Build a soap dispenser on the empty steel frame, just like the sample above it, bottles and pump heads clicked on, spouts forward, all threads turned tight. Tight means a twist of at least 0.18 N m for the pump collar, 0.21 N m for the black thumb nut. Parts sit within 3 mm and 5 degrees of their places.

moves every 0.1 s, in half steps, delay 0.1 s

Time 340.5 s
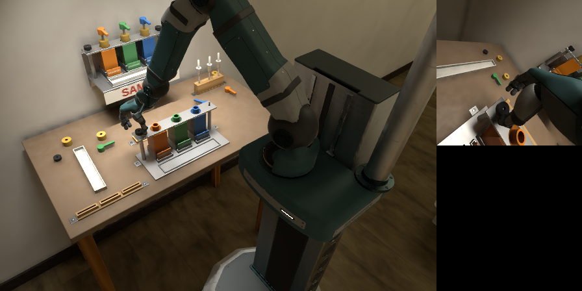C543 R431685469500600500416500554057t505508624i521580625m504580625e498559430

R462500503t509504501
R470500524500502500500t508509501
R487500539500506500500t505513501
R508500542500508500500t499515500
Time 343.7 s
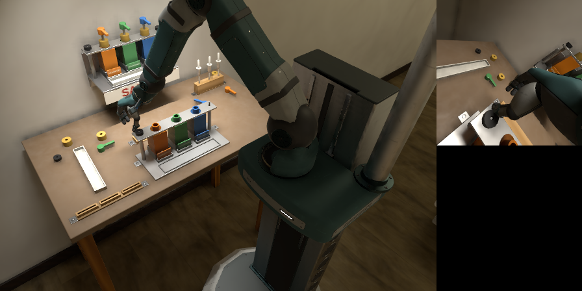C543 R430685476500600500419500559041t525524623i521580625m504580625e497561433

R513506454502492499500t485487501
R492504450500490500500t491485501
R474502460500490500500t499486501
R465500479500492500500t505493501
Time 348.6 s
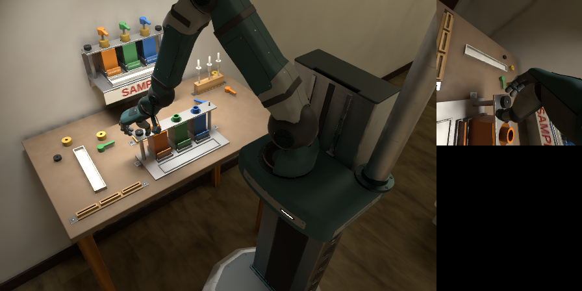C543 R436685466504594532401500513043t515518624i521575625m504575625e499557427

Rt500504500i500496500m500495500
Rt500504500i500496500m500495500
Rt500504500i500496500m500495500
Rt500504500i500496500m500495500
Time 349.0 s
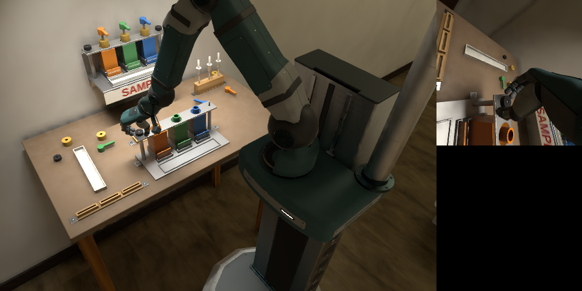C543 R436685466504595532401500513033t516522624i521570625m504569625e499557427

Rt499504500i500496500m500495500
Rt499504500i500496500m500495500
Rt500505500i500496500m500495500
Rt500501500i500496500m500500499
Ri500496500m500500499
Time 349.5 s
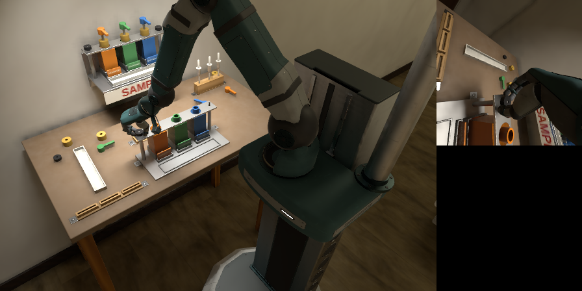C543 R436685466504594532401500513022t515526625i521564625m504563626e499557427

Rt500505499i500499500m500497499
Rt501515496i499493497m500493498
Rt502523493i499488495m501491497
Rt502524492i499487495m501491497
hold
R501498502489512502500
R500498504476528503500m500490496
R500498507471538507500t504525491i499486495
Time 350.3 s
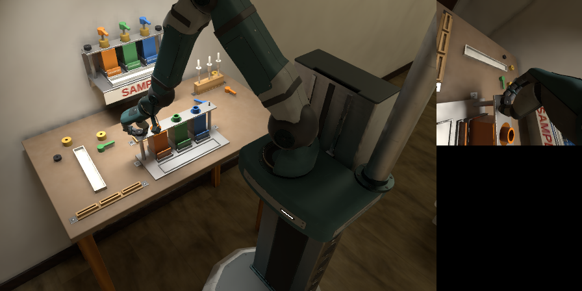C543 R436685465504595530401499517019t514528624i521562624m504563626e499557427

R501498509472540508500t505526491m500489495
R503498508474540512500m501489496
R503498508475542513500m501490496
R504498507475542513500
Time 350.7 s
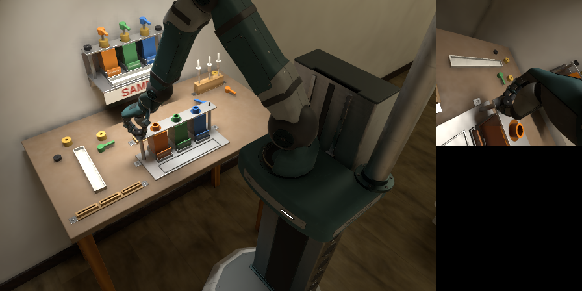C543 R436685466503600508410500544018t513528624i521561624m503563625e499557428

R504498507476540515500
R506498506479540518500
R506498506480540520500t509526491
R508500505479540523500
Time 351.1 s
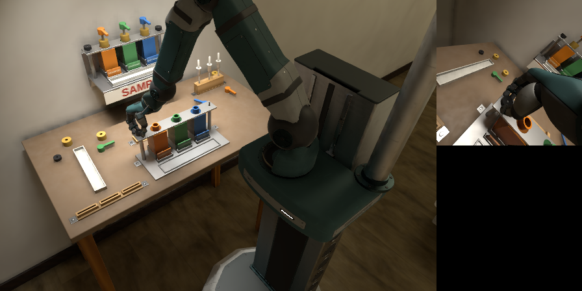C543 R436685466491599491427500569019t510529624i521562625m504563625e500557429

R508500505482538524500t512526491
R507500503487526518500
hold
Rt515526491
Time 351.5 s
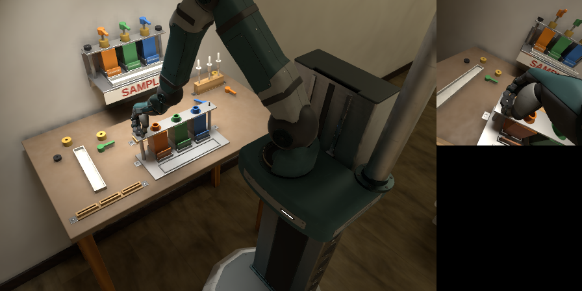C543 R436685466473595483447499585018t508529624i521562625m504563625e500557430

hold
Rt514523493i499488496m500490497
Rt506510498i499495498m500496499
Rt500499500i500501500m500501500
Rt500497500i500503500m500503500
Rt500495500i500504500m500505500
Rt503490500i500511500m500511500
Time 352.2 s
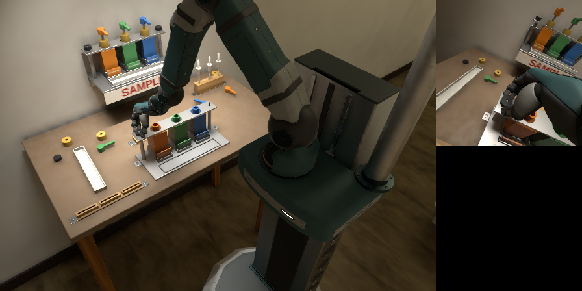C543 R436685466472595483447500585022t508527624i521564625m504565625e500557430

Rt505492500i500512500m500512500
Rt505495500i500507500m500511500
Rt504499500m499508500
Rm499505501
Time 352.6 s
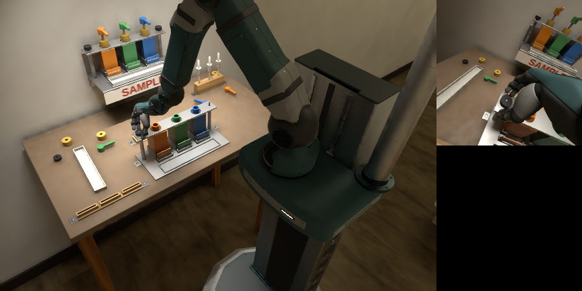C543 R436685466472595483448500585042t512518624i521575625m504576624e500557430

Rm500500501
R496500498509482487500m500496501
R493500497520458473500m500495500
R492498495529444467500
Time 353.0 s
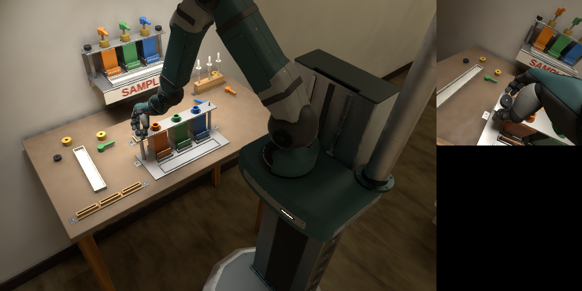C543 R436685466476596484444500583043t514518624i521575625m504579625e500557430

R494498494533440470500m500498500
R496500493534440476500
R496500490536440479500
R498502489540440484500
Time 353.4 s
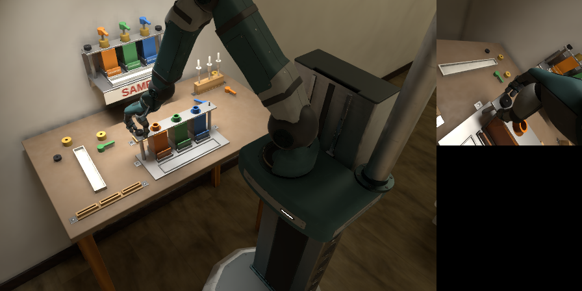C543 R436685466501600503414500551042t514518624i521575625m504575625e500557429

R501502490542442487500
R500502493531462492500
R501500497512484497500
hold
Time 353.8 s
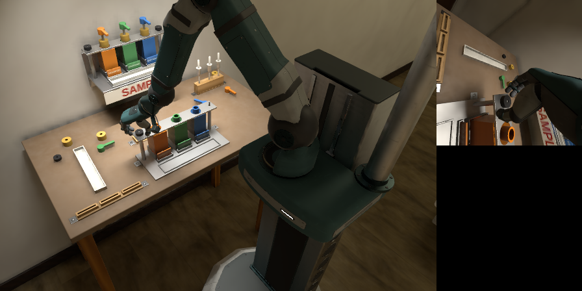C543 R436685466504595532401500514041t514518624i521575625m504575625e499557427

R500500500
Rt501502501i500498501m500496500
Rt501504501i500496501m500495500
Ri500495500m500495500
Rt500505500i500493500m500494500
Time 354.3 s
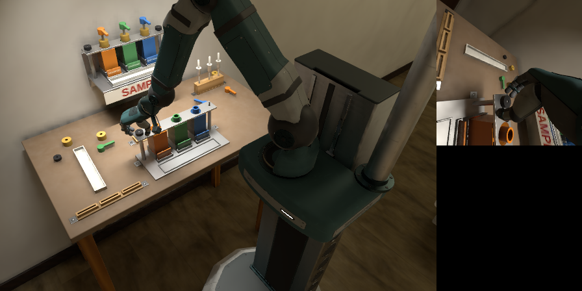C543 R436685466504594533401500513038t515520625i521573626m504572626e499557427

Rt500506500i500493500m500495500
Ri500494500m500494500
Rt500505500i500493500m500494500
Rt500501500i500493500m500494500
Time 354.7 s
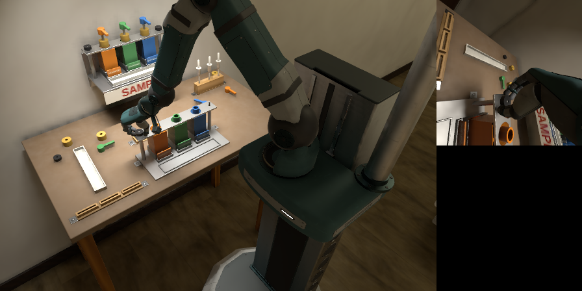C543 R436685466504594533401500513025t515526625i521565626m504565626e499557427

Ri500493499m500499499
Rt500505499i499495499m500498499
Rt501516496i499490497m500495498
Rt502525492i499484494m501492497
Rt503529490i499481492m501490496
R501502502489514502500i499481492
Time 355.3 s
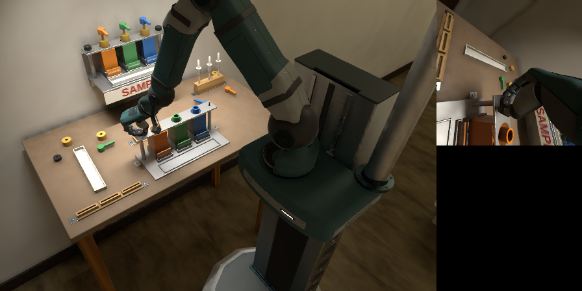C543 R436685465504594533401500513019t515528625i521562626m504562626e499557427

R500500504476530503500t502527490m500490496
R500500507471538507500
R501500509472540508500
R503498508473540510500
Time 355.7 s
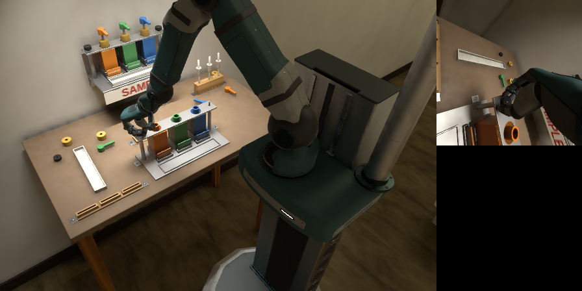C543 R436685466505598518405500530018t513528624i522559625m504562625e499557427

R503498508474540512500t507527490i498484494m501488495
R505498508476542515500
R505498508477542517500
R504498507479540518500t511526491
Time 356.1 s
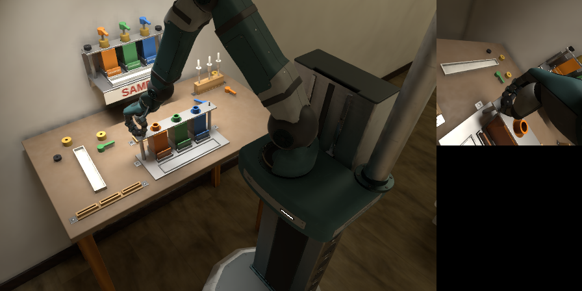C543 R436685466499600498418500557017t510529624i523559625m504563626e500557429

R507498507480540520500
R507500507479540523500
R509500506480540525500t514526491m501486495
R508500505487528518500t516527491m500487496
